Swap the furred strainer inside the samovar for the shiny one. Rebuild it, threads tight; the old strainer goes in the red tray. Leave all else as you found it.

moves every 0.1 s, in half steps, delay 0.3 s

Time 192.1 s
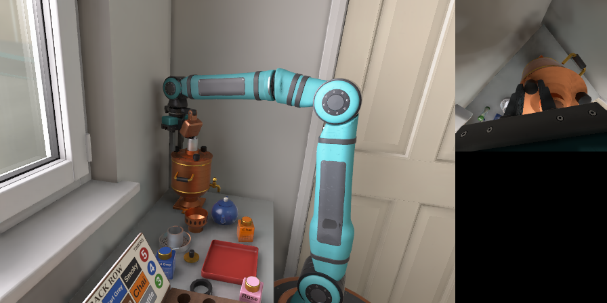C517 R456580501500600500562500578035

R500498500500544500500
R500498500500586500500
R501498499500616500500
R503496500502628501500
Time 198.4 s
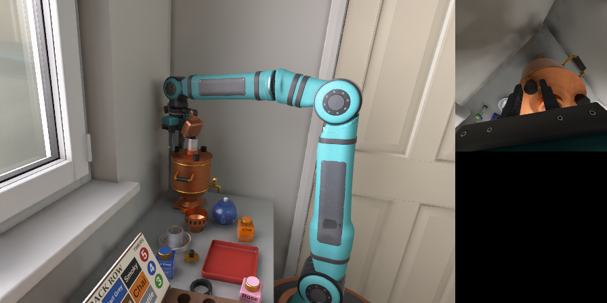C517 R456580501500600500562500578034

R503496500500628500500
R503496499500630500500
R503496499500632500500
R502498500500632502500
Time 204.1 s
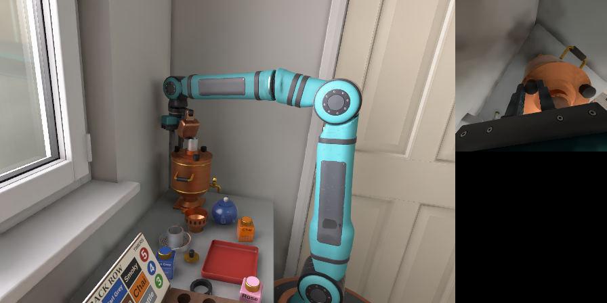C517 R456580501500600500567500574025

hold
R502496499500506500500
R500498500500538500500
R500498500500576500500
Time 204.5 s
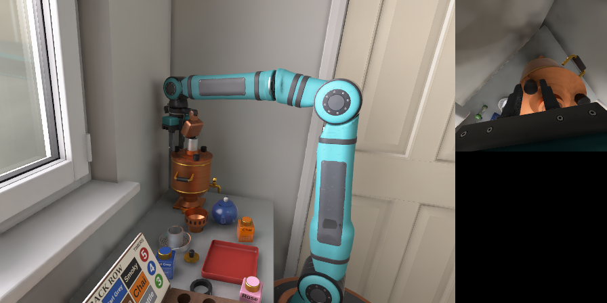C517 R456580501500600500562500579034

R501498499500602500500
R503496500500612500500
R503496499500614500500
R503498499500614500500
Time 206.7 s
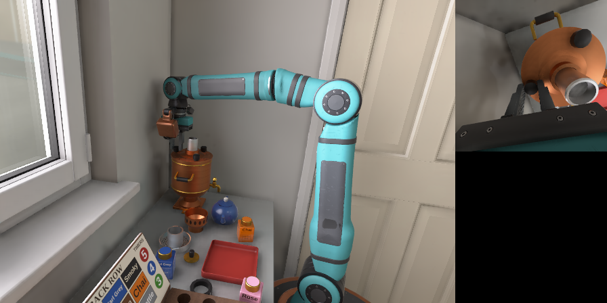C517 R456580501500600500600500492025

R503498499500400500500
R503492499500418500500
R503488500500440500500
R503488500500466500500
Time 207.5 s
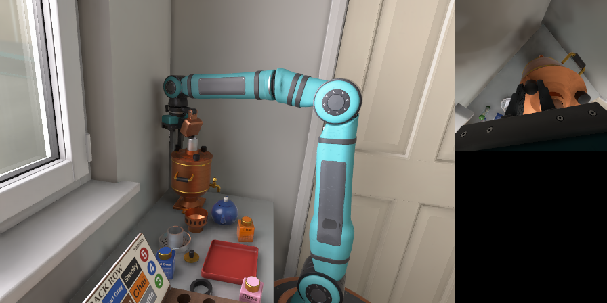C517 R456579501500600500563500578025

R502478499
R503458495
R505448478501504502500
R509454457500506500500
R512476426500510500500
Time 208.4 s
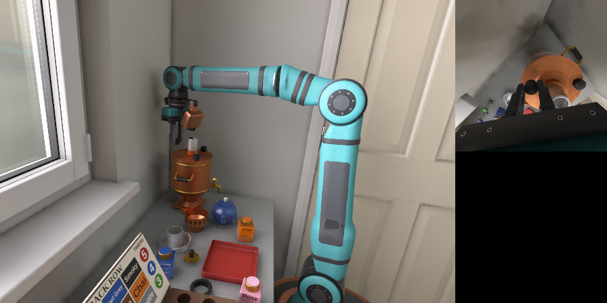C517 R457571492500600500566500575025

R549546390499520501500
R561548397499520501500
R570548402497522500500
R579548410498522499500
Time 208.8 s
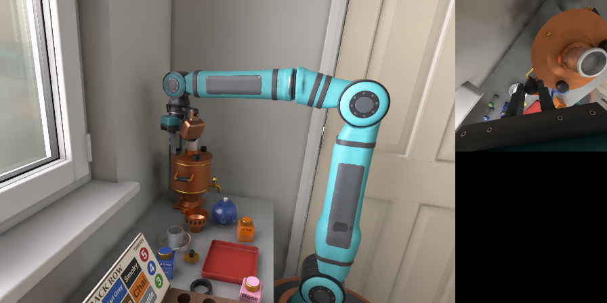C517 R463577472500600501573499568025

R586548415498522499500
R589552424499522502500
R588558432499522502500
R575578446497520501500
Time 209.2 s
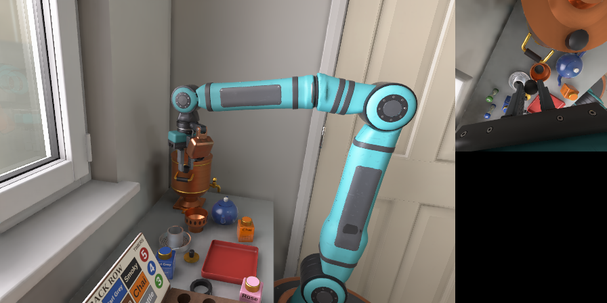C517 R475586455500600501581499558025

R560596459498520499500
R540614474498518499500
R524622483500518500500
R512624493500514500500
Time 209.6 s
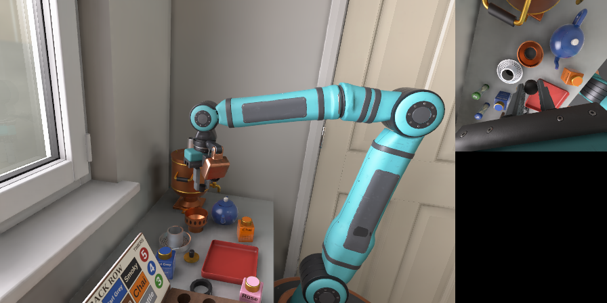C517 R489598444499600500588500547025

R506620496500512500500
R503606499500510500500
R503588499
R503562499
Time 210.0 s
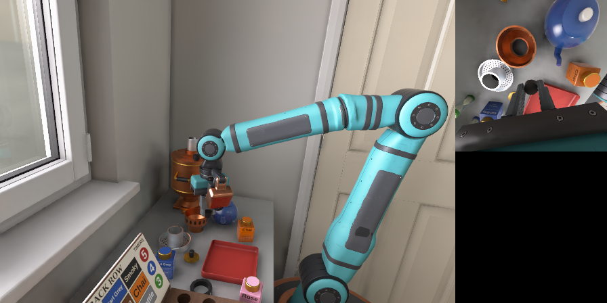C517 R493619441500600500592500538025

R503542499
R503522499
hold
hold
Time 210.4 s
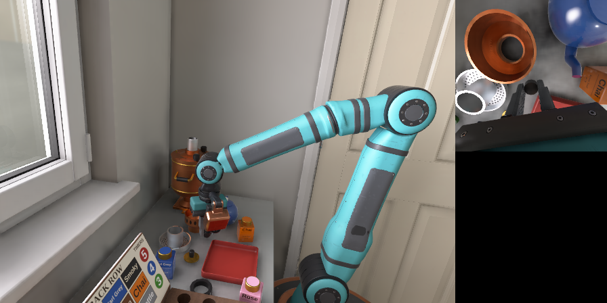C517 R493634441500600500594500535025

hold
R500498500
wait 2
R503498499
R503498499500500500510
hold
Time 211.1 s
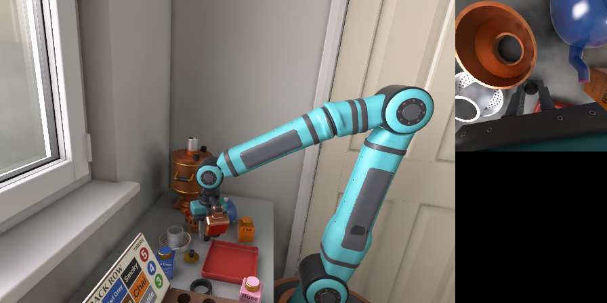C517 R493636441500600500594500535025

hold
hold
hold
R502478501500502500500
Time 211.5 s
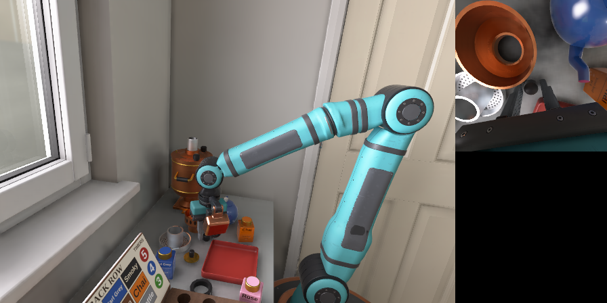C517 R493636441500600500594500535035

R502450501500508500500
R500420504499530502500
R499400510499560502500
R495398515500582500500
R494406521500592500500
R492416526500596500500
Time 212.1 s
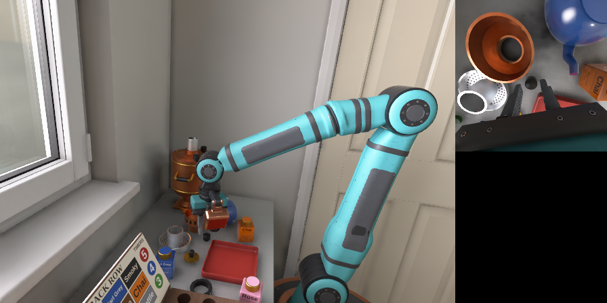C517 R493627441500600500597500525035

R492424527500596500500
R490430529500596500500
R490434530500596500500
R489438529500596500500
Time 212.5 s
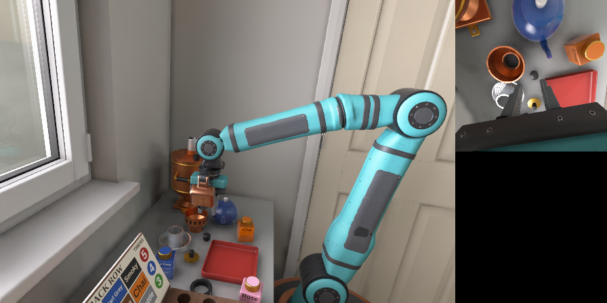C517 R492609446500600500593500463035

R489440531500596500500
R490442531501596501500
R490444532502596501500
R490446533502596501500
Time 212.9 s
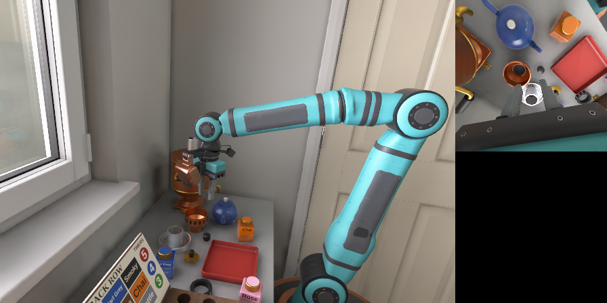C517 R490600450500600500563500422035

R489446534500596500500
R488448536500596500500
R487446538500596500500
R486448538500596500500
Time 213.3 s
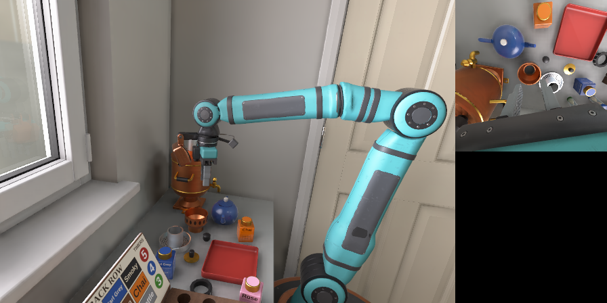C517 R488590456500600500510500400035

R488446541500596500500
R485446541502596499500
R485444545502596499500
R482442547502596499500
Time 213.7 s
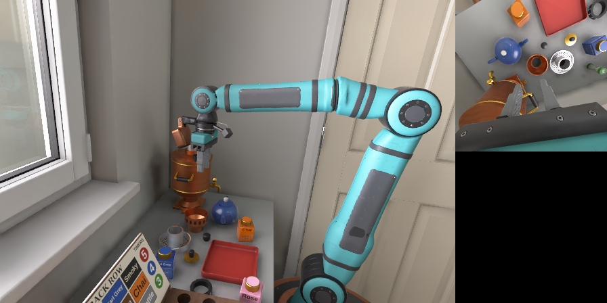C517 R485581463500600500453499412035

R482440551500596500500
R482436557500592500500
R480438563500588500500
R481458557500572500500
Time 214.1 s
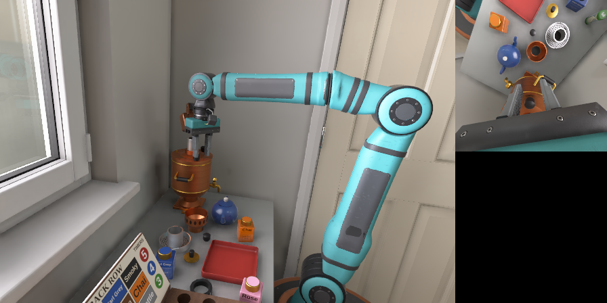C517 R482572471500600500412500452035

R485488542502552500500
R493506522502528500500
hold
hold
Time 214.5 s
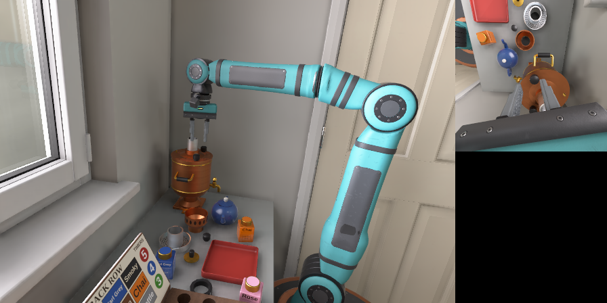C517 R478563481500600500400500500035

R502498500500500500500
hold
hold
R502518500
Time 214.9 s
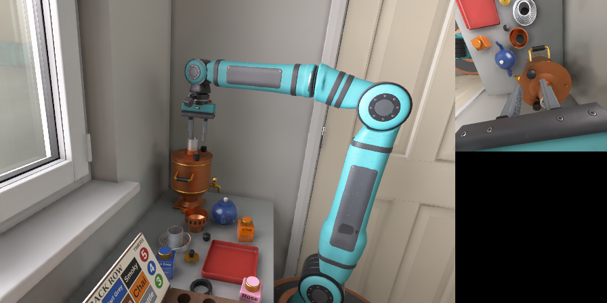C517 R478564483500600500400500509035

R500542500
R500566500
R500576498
R502568498
R502552498
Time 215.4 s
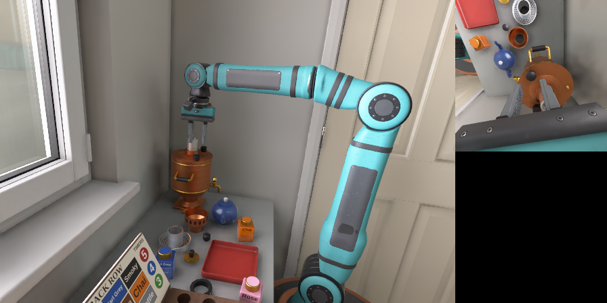C517 R477570483500600500400500509035

R504530500
R502512500
hold
R502498500500500500465
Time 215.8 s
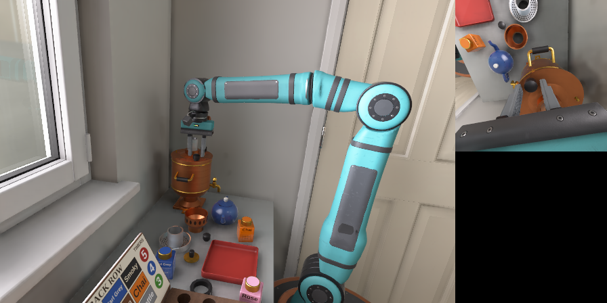C517 R477581483500600500400500509035

hold
R502500500
hold
hold
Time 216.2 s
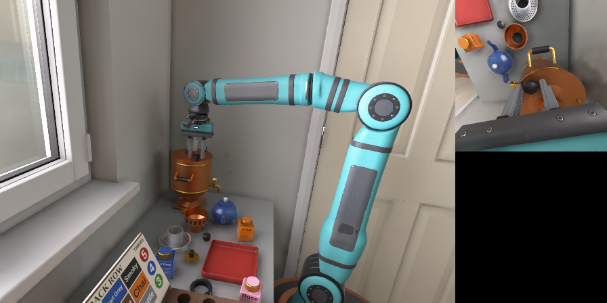C517 R478581483500600500400500509025

hold
R500500500500454500500
R500500500500408500500
R500500500500372500500
R500500500500362500500
R501500498500362500500
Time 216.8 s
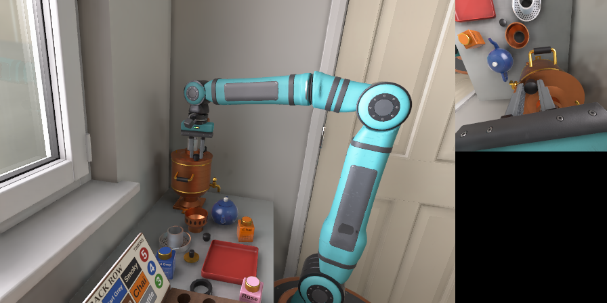C517 R478581483500600500401500486025

R501500498500362500500
R501500499500362500500
R502500499500360500500
R502500499500360500500
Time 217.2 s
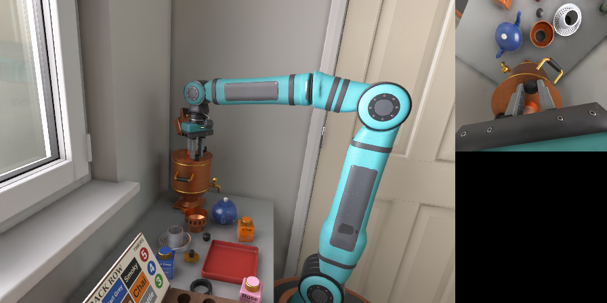C517 R478581483500600500443500418025

R502500500500360500500
R502500500500360500500
R502498500500362500500
R502498501500362500500
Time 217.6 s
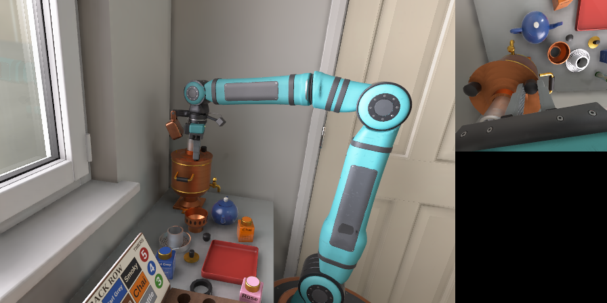C517 R478581483500600500523500403025

R500498500500362500500
R500498500500360500500
R500498500500360500500
R500498500500360500500
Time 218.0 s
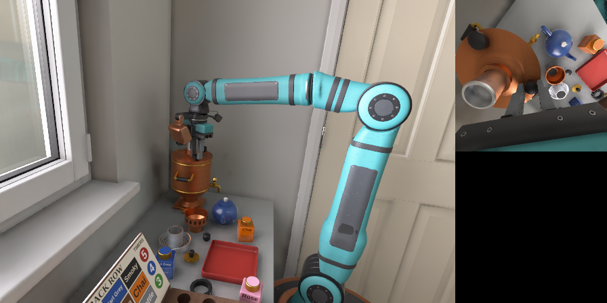C517 R478581483500600500587500451025

R500498500500362500500
R500498500500362500500
R500498500500368500500
R500498500500406500500
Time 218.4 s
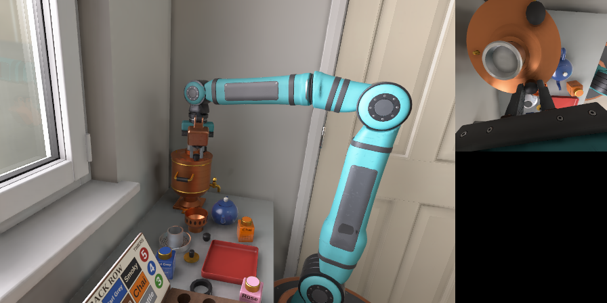C517 R478581483500600500595500532025

hold
R500498500501484502500
hold
hold
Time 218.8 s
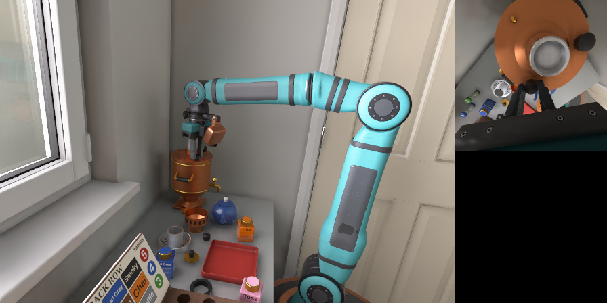C517 R478581483500600500559500581025

R502498499500500500500
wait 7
R502498499500500500510
R502498499500500500509
hold
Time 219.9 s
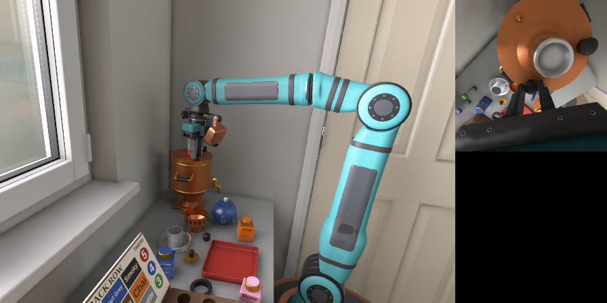C517 R478581483500600500558500581025

R502498499501528502500
R501498502501570502500
R501498502501610502500
R501498501500628500500
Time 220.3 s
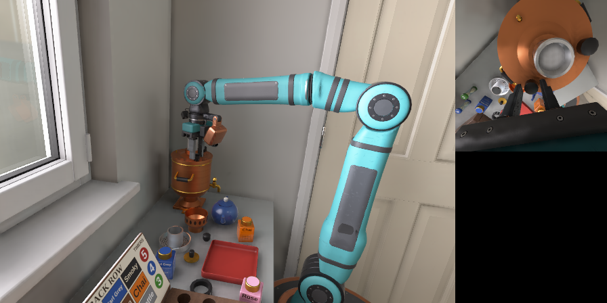C517 R478581483500600500558500581034

R501498498500636500500
R503498499500638500500
R502498498500638500500
R502498500500638502500
